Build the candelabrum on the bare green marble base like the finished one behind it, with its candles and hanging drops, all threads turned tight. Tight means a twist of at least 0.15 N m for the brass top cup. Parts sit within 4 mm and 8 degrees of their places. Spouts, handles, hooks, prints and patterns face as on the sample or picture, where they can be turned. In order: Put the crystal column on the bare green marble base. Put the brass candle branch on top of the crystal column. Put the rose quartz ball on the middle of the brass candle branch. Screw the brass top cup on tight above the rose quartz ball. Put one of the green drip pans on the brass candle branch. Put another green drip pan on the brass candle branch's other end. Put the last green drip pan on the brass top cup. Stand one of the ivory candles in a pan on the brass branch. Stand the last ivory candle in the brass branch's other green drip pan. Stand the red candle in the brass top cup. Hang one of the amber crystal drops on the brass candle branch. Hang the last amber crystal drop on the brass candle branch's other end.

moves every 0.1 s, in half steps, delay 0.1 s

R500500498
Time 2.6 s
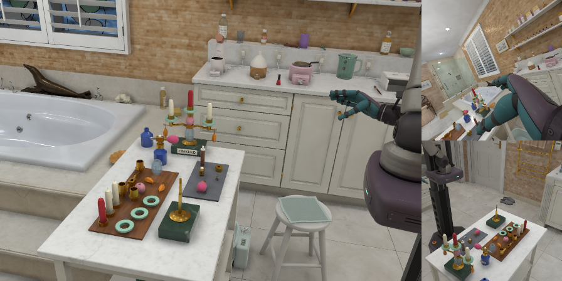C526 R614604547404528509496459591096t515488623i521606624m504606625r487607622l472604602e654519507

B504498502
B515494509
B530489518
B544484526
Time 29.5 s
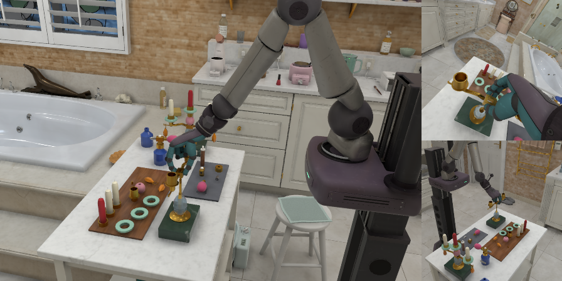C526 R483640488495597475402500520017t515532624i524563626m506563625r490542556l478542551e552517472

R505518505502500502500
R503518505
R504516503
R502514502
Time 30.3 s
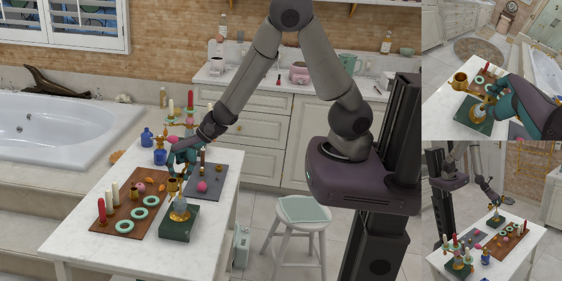C526 R483645489493597475402498520017t515532624i524563626m506563625r490542556l478542551e547520470

R502512502
R500524502
R500534502
R500530502
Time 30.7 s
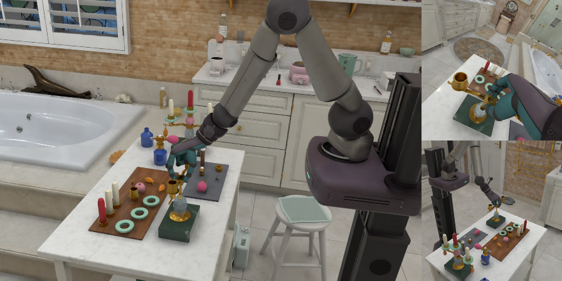C526 R483649489494597475402499520017t515531624i524563626m506563625r490542556l478542551e544523469

R504524501e476524486
R506518501
R508514501
R506512501
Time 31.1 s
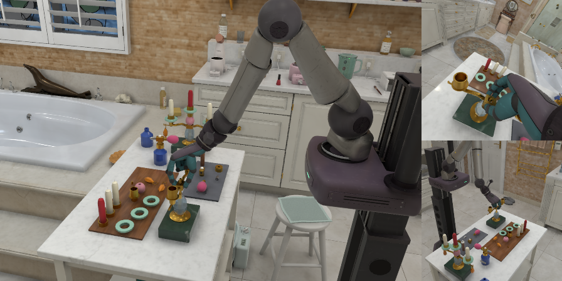C526 R483652489493597475402498520017t515531624i524563625m506563625r490542556l478542551e541526468

R504510501
R502510502
R502510500
R502510502
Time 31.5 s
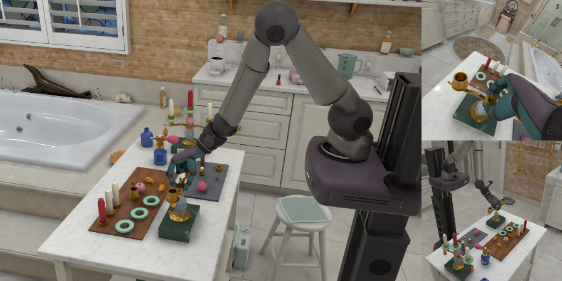C526 R483654489493597475402498520017t515532624i524563626m506563625r490542556l478542551e539528467

R502510502
R502510502
Rt503518494i498489496r500501500
hold
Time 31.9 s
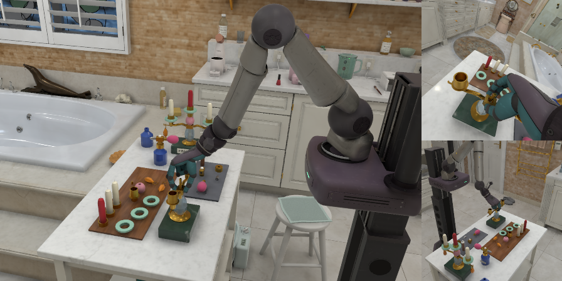C526 R483657489493597475402498520017t515531624i524563625m506563625r490542556l478542551e537530467

hold
hold
R502504500500498500500
R502510500500496500500
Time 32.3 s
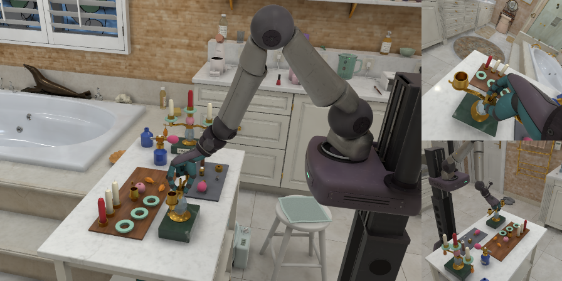C526 R483657489493597475402498520017t516531624i523563625m506563625r490543556l478542551e537530466

R502514502
R504514503
R504508503
R504506503
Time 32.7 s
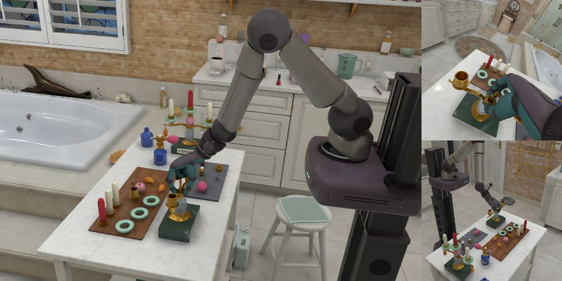C526 R483659489494597475402498518017t516531624i523563625m506563625r490543556l478542551e535532467

hold
hold
hold
hold
R502496502500498500500
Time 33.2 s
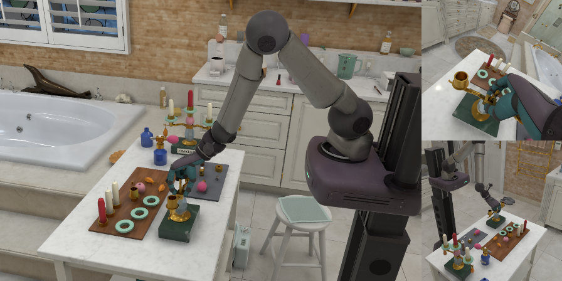C526 R483660489494597475402498518017t516531624i523563625m506563625r490543556l478542551e534533466

R502496502500496500500
hold
Rt501519494
hold
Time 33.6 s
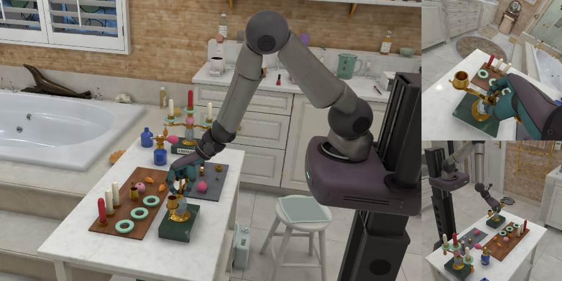C526 R483660489495597475401499516017t516531624i523563625m506563625r490543556l478542551e534533467

hold
R502500502t500510497i500495498m500496498
Rt501500500i500501500m500500501
Rt500498500i500502500m500502500
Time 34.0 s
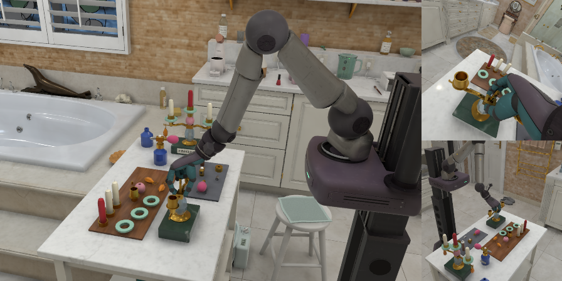C526 R483660489495597475401499516018t516530624i524564625m506563625r490543556l478542551e534533467

R504496503t500496500i499504500m500504500
R505480505t500490500i500510500m500510499r500499502l500499501
R506460511t499491500i500508500r500497503l501498505
R507430519t499494500m500506500r500498506l500499503e549446520
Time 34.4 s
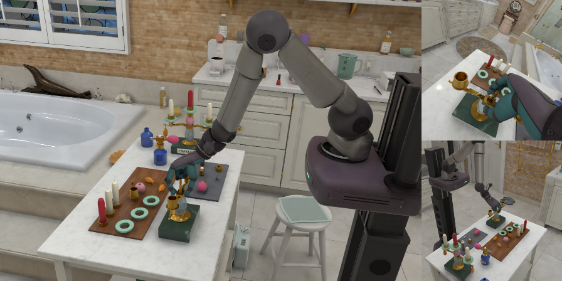C526 R483659489494597475401499516031t516524625i523571625m506570625r490542557l478542551e535533467

R508410526r500499504l501498505e567434527
R503408529498500502500l501499504
R497422532498504502500r500500502
R483452542496506501500r500500502l501499502
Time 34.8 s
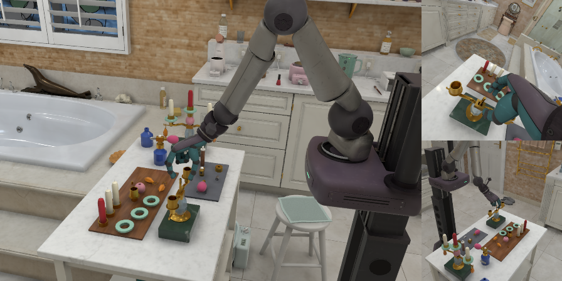C526 R484644494494597475401498517038t515520624i523573625m506574625r490540562l479539558e547520473

R467482551496510499500r500500502l500500502
R448512569492514501500r500500502
R436532581490520500500r500500502
R429546590488524502500r500500502
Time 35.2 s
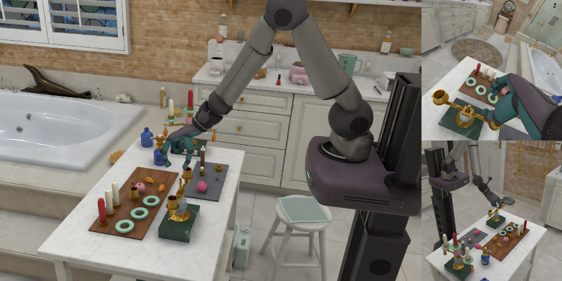C526 R478642502492596472403499523038t515520624i523573625m506574625r490540564l478539559e545521476

R429556592487526504500
R430566592487526504500e426586547
R433572590489528506500
R433574587489528506500
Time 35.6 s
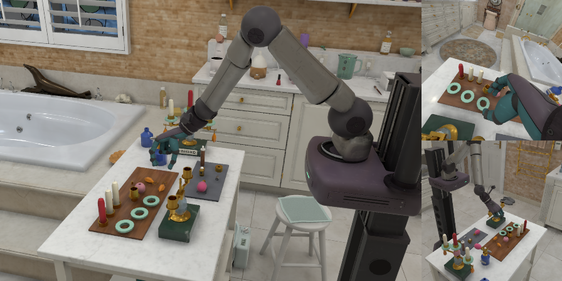C526 R465652517487593466407500537038t515520624i523574625m506574625r490540566l478539560e533533485

R434576585489526506500
R436576581489524504500
R441572576491522505500
R454558561495516505500
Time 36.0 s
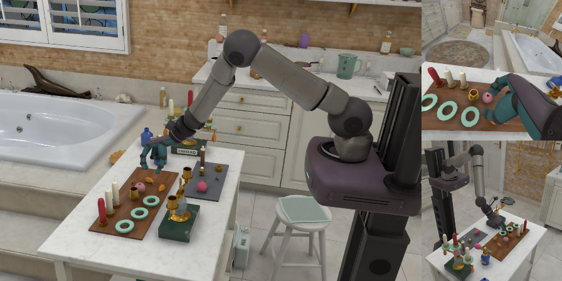C526 R452667533478590462414501551038t515520624i523574625m506574625r490540566l478539560e522552497

R466540545497512504500
R482522525
hold
R499502504
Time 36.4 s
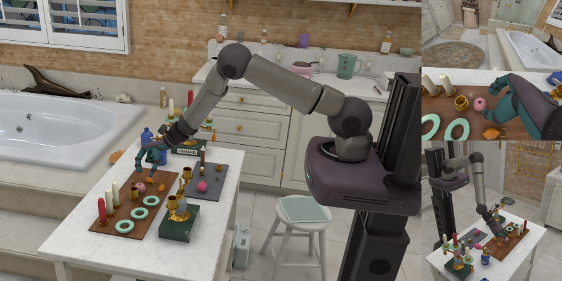C526 R447672538475589462417500555038t515520624i523574625m506574625r490540566l478539560e520559501

hold
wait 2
R497516493500500502500t500492500i500508500m500508500
R492532487
R488554476
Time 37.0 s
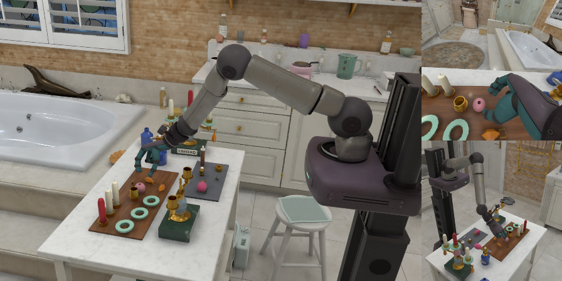C526 R447672539475589463417500556041t515519625i523575625m506575625r490540566l478539560e520560501

R484562473t500497500e480556489
R488556474
R489542480
R496524489
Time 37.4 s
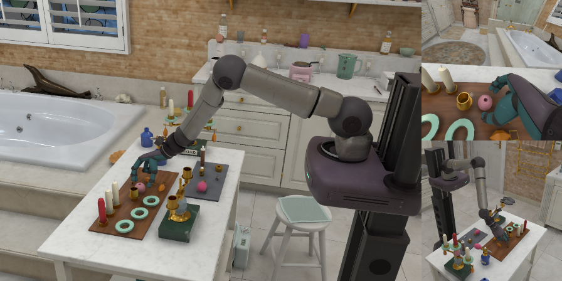C526 R445682535475589462417500555054t515512625i523581625m506582625r490540566l478539560e517568500

R499512496
R500504498
hold
hold
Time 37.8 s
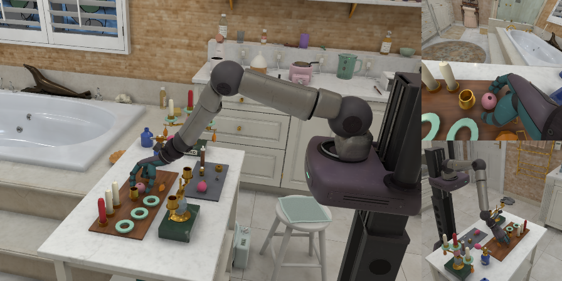C526 R444686533475589462417500556054t515512625i523581625m506582625r490540566l478539560e516571499

R502498500
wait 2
Rt500506500i500495500m500495500
R502500500
Ri500495500m500495500
Rt500504500i500495500m500495500
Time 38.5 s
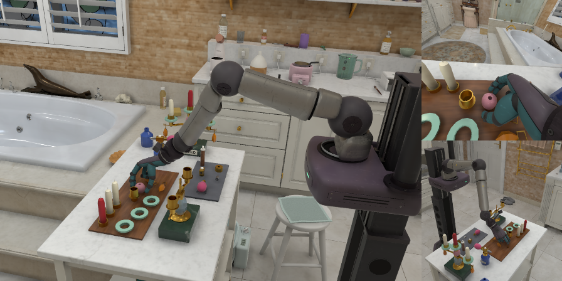C526 R444686533475589462417500556046t515517625i523577625m506577625r490540566l478539560e516571499

Rt500504500i500495500m500495500
Rt500504500i500496500m500495500
Rt500504500i500496500m500495500
Rt500505500i500496500m500495500
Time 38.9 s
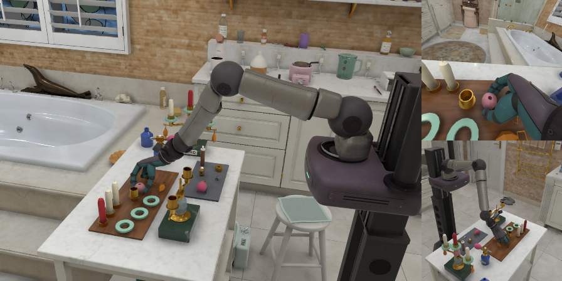C526 R444686533475589462417500556037t515520625i523572625m506572625r490540566l478539560e516571499

Rt500500499i501500500m500498500
R502496498t500505499i500499500
R502480498t501510498i500497499m500497499r500500497l501500498
R502462498501498504500t501513498i499495499m500496498
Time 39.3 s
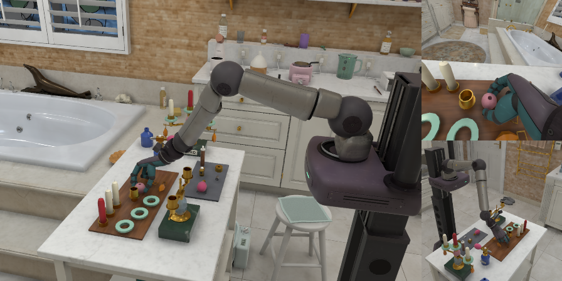C526 R444686533475589462417500556035t515521624i524571625m506570626r490540566l478539560e516570499

R504438499506492513500m500495498r500500497l501500497
R509422495513486522500i499494499m500494498r500500497l501500497
R516416488519482531500e508456465
R521416481521480536500r500500497l500500498e506462461
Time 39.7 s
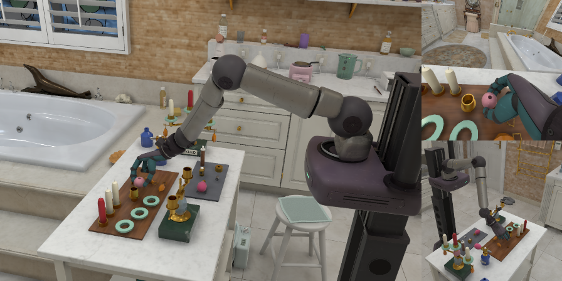C526 R444676533469588465415491551033t515523624i524571625m506570625r490540562l479539556e517563496

R531426471520478538500r500500497l500500498
R538430464518476539500
R548438455516472537500r500501497l500501498
R553438448512470536500
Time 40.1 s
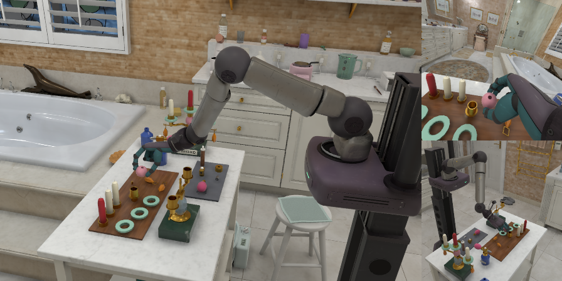C526 R447664529457585470413470540033t515523624i524571625m506570625r490540559l479539554e518559492

R563438437508464528500
R568434430505460519500r500501499l500501498
R571436424500456502500e522448479
R567440424496458485500
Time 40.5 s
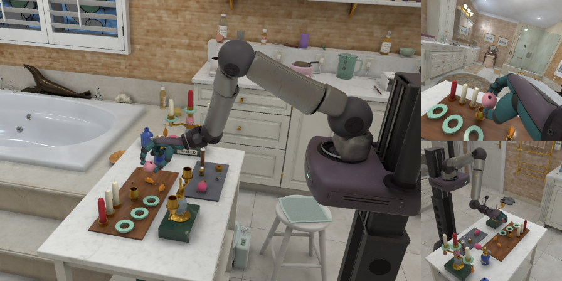C526 R457654519448579466414452520033t515523624i524571625m506570625r490541557l478541552e520553490

R560448429497462471500t500512498r499501499
R555454434498468463500
R552460441498472459500
R550462441501474456500
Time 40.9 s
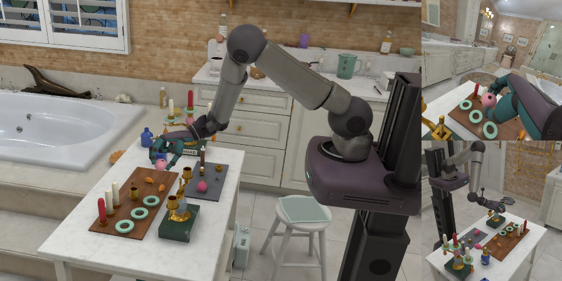C526 R467645506466583456407462501033t515523625i524571625m506570625r490542556l478541551e526542484

R548464443503476456500
R548464443505478456500e544454442
R545470446506482464500
R540478454504486472500
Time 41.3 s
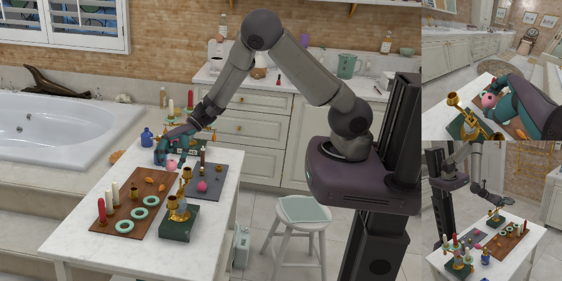C526 R478638495497589454402490486033t515523625i523571625m506570625r490542556l478541551e535531473

R529496468503492482500
R519512483
R509516493
R505512497
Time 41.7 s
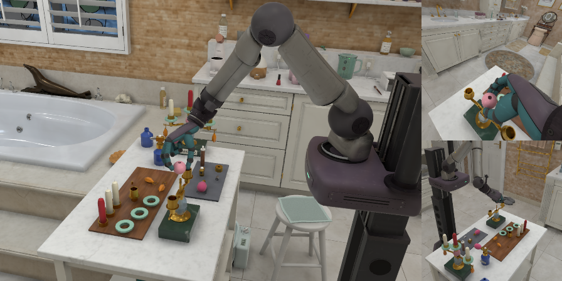C526 R483637490508589456402500481033t515523625i524571625m506570625r490542556l478541551e537529470

hold
hold
hold
R504504503498498502500
